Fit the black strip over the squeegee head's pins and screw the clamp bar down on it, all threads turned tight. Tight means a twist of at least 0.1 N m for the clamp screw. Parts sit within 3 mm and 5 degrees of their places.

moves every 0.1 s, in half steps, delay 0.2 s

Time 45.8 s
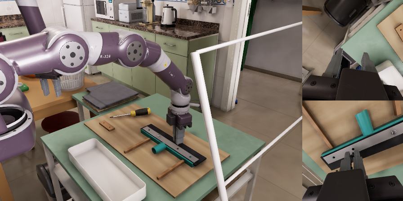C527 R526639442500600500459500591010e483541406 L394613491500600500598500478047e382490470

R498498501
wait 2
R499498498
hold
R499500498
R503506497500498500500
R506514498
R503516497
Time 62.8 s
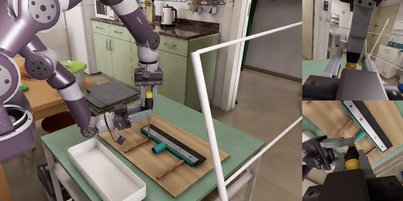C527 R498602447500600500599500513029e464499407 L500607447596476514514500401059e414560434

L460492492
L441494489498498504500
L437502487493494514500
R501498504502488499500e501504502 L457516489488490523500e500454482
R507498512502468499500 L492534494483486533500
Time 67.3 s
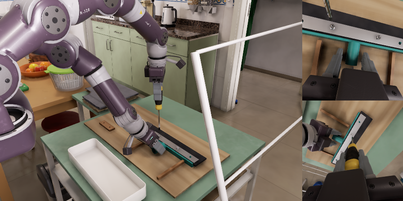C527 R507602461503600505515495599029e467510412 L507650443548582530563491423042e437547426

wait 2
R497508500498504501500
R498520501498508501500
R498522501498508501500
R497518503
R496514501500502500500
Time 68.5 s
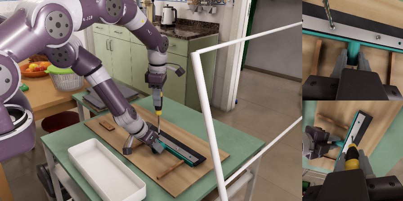C527 R507608462502600504534496594029e468515414 L507650443548582530563491423028e436547426

R497498500501610504500
R496498498503610503500
R496498498503610503500
R494498499503608503500
R494498499503610503500
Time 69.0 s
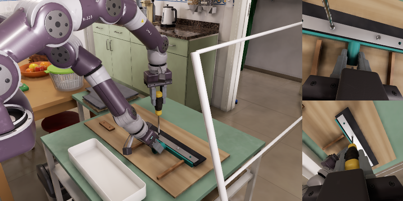C527 R507609462502600504598497521029e468515414 L507650443548582530563491423028e436547426

R494498499503608503500
R497498500502610506500
R497498500502610506500
R496498501504610505500
R496498501503610503500
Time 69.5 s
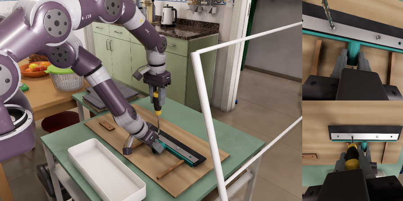C527 R507609462503600504570500429029e468515414 L507650443548582530563491423028e436547426

R496498501503610503500
R497498500504608505500
R498498501504610505500
R498498501504610505500
R497498500503608503500
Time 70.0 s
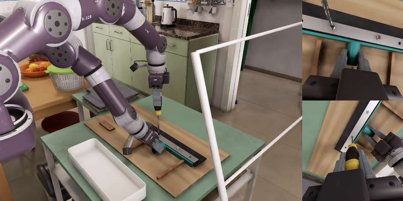C527 R507609462503600503475504403029e468515414 L507650443548582530563491423028e436547426

R497498500503610503500
R498498501503610503500
R498498501503610503500
R497498500503610503500
R499498498503602503500
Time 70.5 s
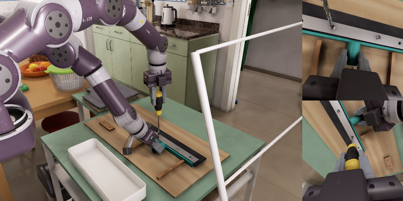C527 R507609462502600502404503471029e468516414 L507650443548582530563491423028e436547426

R497498500501564502500
R497498500
hold
hold
R497490500500492500500
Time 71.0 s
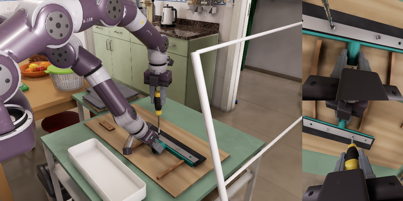C527 R507609462502600502408501539029e468517414 L507650443548582530563491423028e436547426

R497484500502478499500
R497486500500442497500
R496494498497408497500
R496498501497390497500
R496498501497386497500
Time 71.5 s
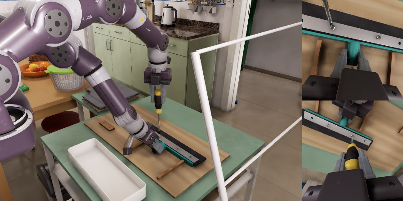C527 R507607462502600503402502519029e468515414 L507650443549582530563491423028e436547426

R496498498497386497500
R496496498497386497500
R497496500497386497500
R496498498497386497500
R497498497497384497500
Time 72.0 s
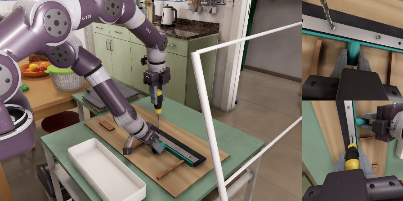C527 R507607462503600503434504425029e467515414 L507650443549582530563491423028e436547426

R497498497497384497500
R497498497497386497500
R497498497497386497500
R497496497497386497500
R497496500496384495500
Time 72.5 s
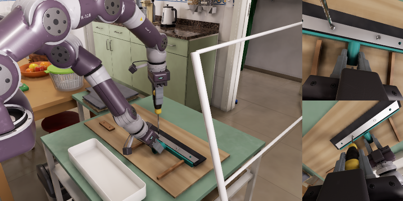C527 R507607462503600504535502406029e468514414 L507650443549582530563491423028e436547426

R497498500496386495500
R499498498497386497500
R499498498497384497500
R499496498497386497500
R498498501497386497500
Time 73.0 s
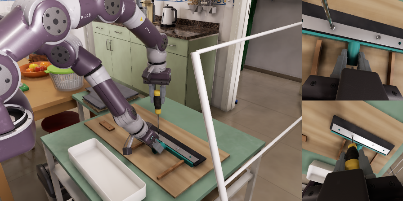C527 R507607462502600504599498485029e468514413 L507650443549582530563491423028e436547426

R498498501497384497500
R498498501497384497500
R499496498499392496500
R499500498500434497500
R497504500499476498500
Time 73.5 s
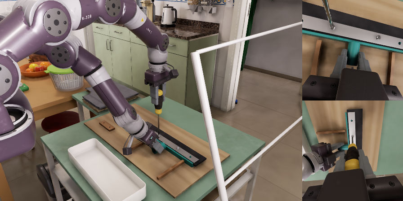C527 R507607462501600503560497580029e468515413 L507650443549582530563491423028e436547426

R497508500
R497506500500508500500
R497504500503548500500
R496500498501592502500
R496500498503612503500
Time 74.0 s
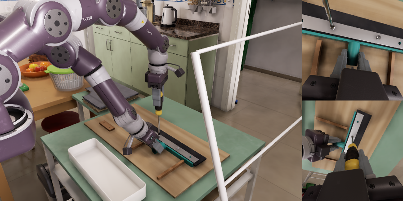C527 R507609462502600503536496593029e468516414 L507650443549582530563491423028e436547426

R496500498503616503500
R496500498503616503500
R496500498503618503500
R496500498503616503500
R496500501503616503500
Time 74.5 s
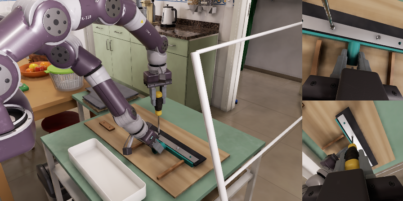C527 R507609462503600504597496523029e468516414 L507650443549582530563491423028e436548426

R496500501501616504500
R497500500504616505500
R497500500504616505500
R497500500503616503500
R496500501503616503500
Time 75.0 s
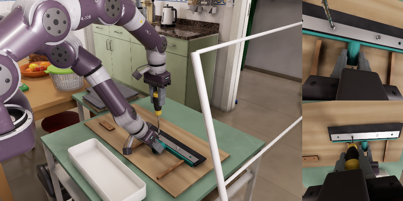C527 R507609462503600503565500424029e468516414 L507650443549582530563491423028e436547426

R497500500503618503500
R497500500504616505500
R497500500504616505500
R498500501503616503500
R498500501503616503500
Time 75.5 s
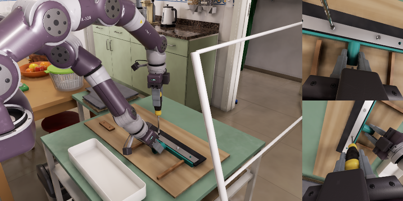C527 R507609462503600502464503407029e468516414 L507650443549582530563491423028e436547426

R499500498504618502500
R499500498504616502500
R499500498504618502500
R500500500503608503500
R500500500501568502500
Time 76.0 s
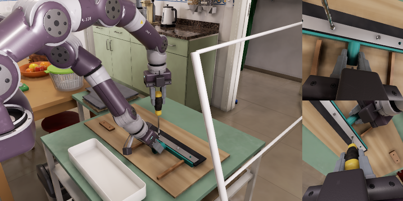C527 R507609462503600502401503489029e468517414 L507650443549582530563491423028e436548426

hold
R497500500502504499500
hold
hold
R497492500500490500500
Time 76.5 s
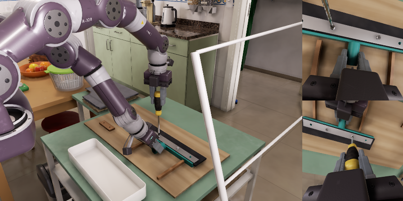C527 R507609462502600502409501540029e468517414 L507650443549582530563491423028e436548426

R497486500499476498500
R497486500499442498500
R496492501499406498500
R497496500497388497500
R497496500497386497500
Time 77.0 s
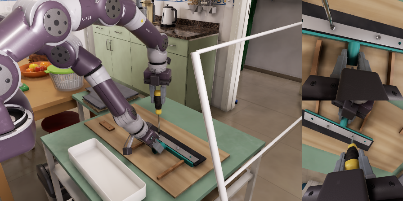C527 R507607462502600502402502520029e468516414 L507650443549582530563491423028e436547426

R496498498497386497500
R496498498497384497500
R496498498497384497500
R496496498497386497500
R496496498497386497500
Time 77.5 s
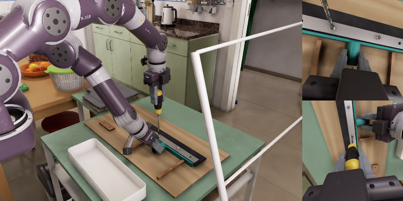C527 R507607462503600503435504424029e467516414 L507650443549582530563491423028e436547426

R497496500497386497500
R499498498497386497500
R497498497497384497500
R497498497497386497500
R497498497497386497500
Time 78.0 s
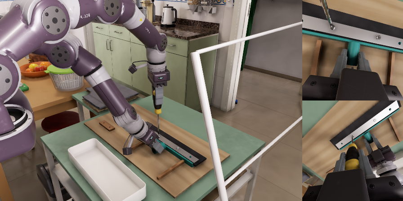C527 R507607462503600504535502406029e467515413 L507650443549582530563491423028e436547426

R497498500497384497500
R497498500496384495500
R499498498496384495500
R499496498497386497500
R500496500497386497500
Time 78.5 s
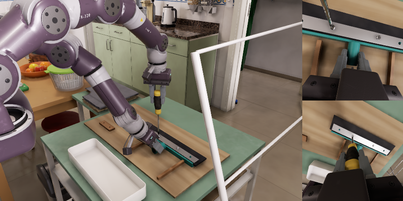C527 R507607462502600504599498486029e468515413 L507650443549582530563491423028e436547426

R498498501497386497500
R498498501499384496500
R498498501499392496500
R497500500497432497500
R497504500
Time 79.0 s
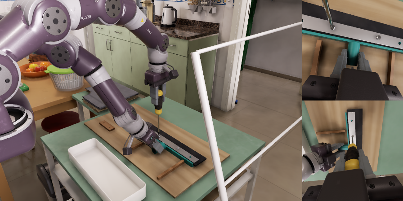C527 R507607462502600504560496580029e468516413 L507650443549582530563491423028e436547426

R497508500500496500500
R497508500501508502500
R496504498501548502500
R496500498503592500500
R496500498503612503500
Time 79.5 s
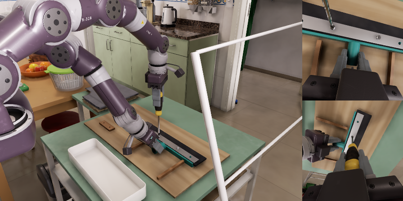C527 R507609462502600503536496593029e468517414 L507650443549582530563491423028e436547426

R496500498503618503500
R496500498503616503500
R496500498503616503500
R497500500504616505500
R497500500503616503500
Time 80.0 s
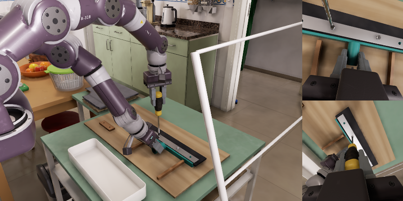C527 R507609462503600504597496523029e468516413 L507650443549582530563491423028e436548426

R496500501503618503500
R496500501503616503500
R497500500504616505500
R497500500504616505500
R497500500504616505500
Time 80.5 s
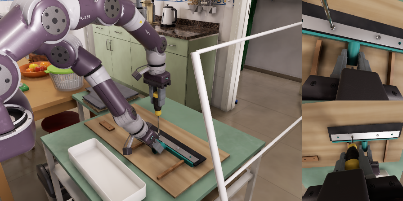C527 R507609462504600503565500424029e467516414 L507650443549582530563491423028e436548426

R497500500504616505500
R497500500504618505500
R498500501503616503500
R498500501503616503500
R498500501504616502500
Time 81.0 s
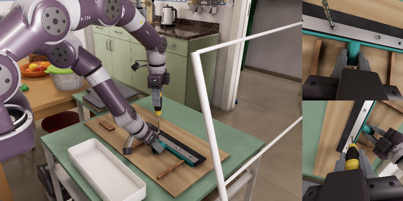C527 R507609462503600503464504407029e467517414 L507650443549582530563491423028e436548426

R497500500504616502500
R499500498505616503500
R500500500505618503500
R500500500503608503500
R498500501501568502500
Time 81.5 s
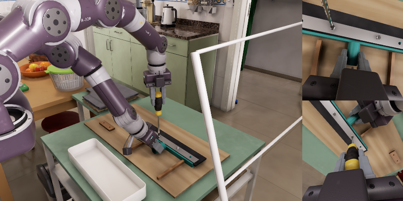C527 R507609462503600502401503489029e468517414 L507650443549582530563491423028e436548426

R497500500502524499500
R497500500502504499500
hold
R498500501500498500500
R497492500500492500500
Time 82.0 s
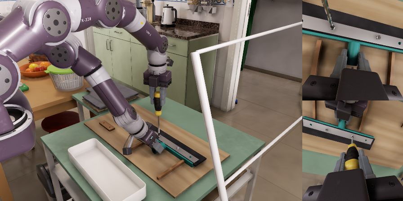C527 R507609462502600502409501540029e468518414 L507650443549582530563491423028e436548426

R497486500502478499500
R497486500499440498500
R497492500497404497500
R496496501497390497500
R496498498497388497500
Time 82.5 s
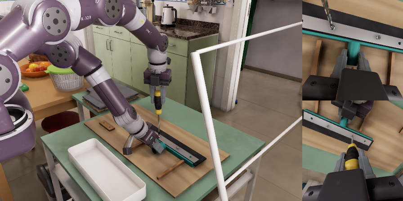C527 R507608462502600503402502519029e468517414 L507650443549582530563491423028e436547426

R496498498497386497500
R496496498497386497500
R497496500497386497500
R497496500497386497500
R496498498497386497500
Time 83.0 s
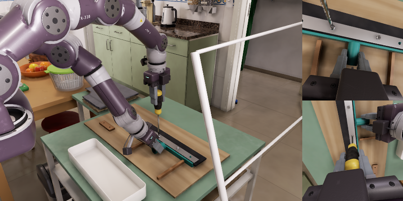C527 R507607462503600503435504424029e467516414 L507650443549582530563491423028e436547426

R497498497497386497500
R497498497497386497500
R497498497497386497500
R496498498496384495500
R496498498496384495500
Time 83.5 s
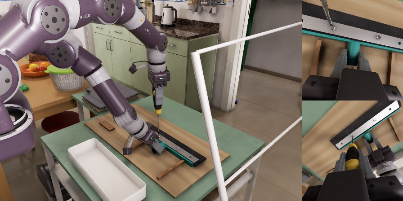C527 R507607462503600504534503406029e467515413 L507650443549582530563491423028e436547426

R499498498497386497500
R499498498497386497500
R499496498497386497500
R499496498497384497500
R500498500497386497500
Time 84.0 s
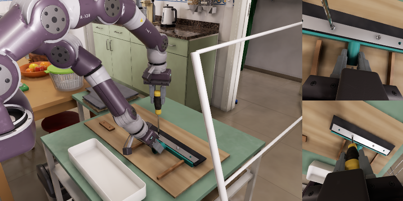C527 R507607462502600504599498485029e468515413 L507650443549582530563491423028e436547426

R498498501496386495500
R498498501498384494500
R498496501499394496500
R497500500499434498500
R497504500500476500500
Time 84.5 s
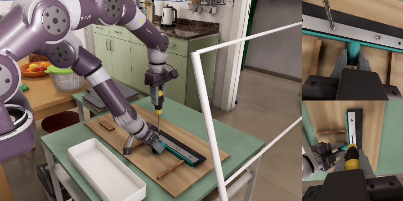C527 R507607462502600503560496580029e468516413 L507650443549582530563491423028e436547426

R497508500
R497506500500508500500
R496504498501548502500
R496500498501592502500
R496500498503612503500
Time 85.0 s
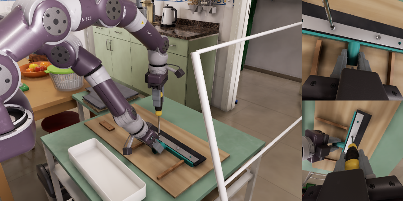C527 R507609462502600503536496593029e468517413 L507650443549582530563491423028e436547426

R496500498503616503500
R496500498503616503500
R496500498503616503500
R496500498503616503500
R497500500503616503500
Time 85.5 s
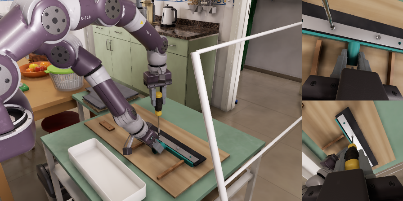C527 R507609462503600504597496523029e468516413 L507650443549582530563491423028e436548426

R496500501503616503500
R496500501504616505500
R497500500504616505500
R497500500504618505500
R497500500504616505500
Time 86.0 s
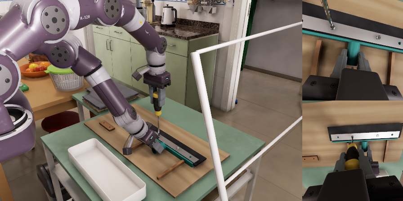C527 R507609462504600503566500425029e467516414 L507650443549582530563491423028e436548426

R497500503504616505500
R498500501504616505500
R498500501503616503500
R498500501503618503500
R497500500504616502500
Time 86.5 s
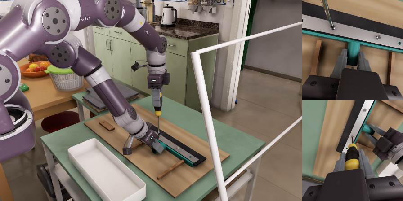C527 R507609462503600503464504407029e467517414 L507650443549582530563491423028e436548426

R497500500505616503500
R500500500504616505500
R500500500504616505500
R497500500504608502500
R497500500503568500500
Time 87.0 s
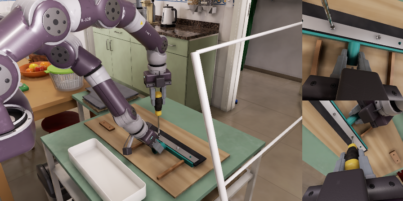C527 R507609462502600502401503489029e468518414 L507650443549582530563491423028e436548426

R498500501500526500500
hold
hold
R497494500502490499500
R497486500502476499500
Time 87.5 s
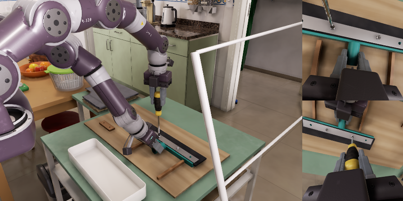C527 R507609462502600502409501541029e468518414 L507650443549582530563491423028e436548426

R498486501499442498500
R497492500497406497500
R496496498497388497500
R496496498497386497500
R496496498497386497500
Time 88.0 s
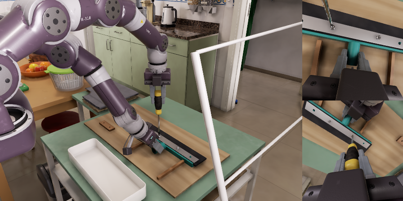C527 R507608463503600503400503500029e467517414 L507650443549582530563491423028e436547426

R496496501497386497500
R497498500497388497500
R496498498497386497500
R497498497497384497500
R497498497497384497500
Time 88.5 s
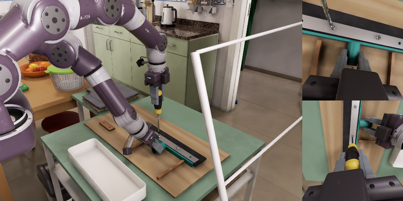C527 R507607463503600503452504413029e467516414 L507650443549582530563491423028e436547426

R497498497497386497500
R496496498496386495500
R497496500496386495500
R497498500497386497500
R499498498497386497500
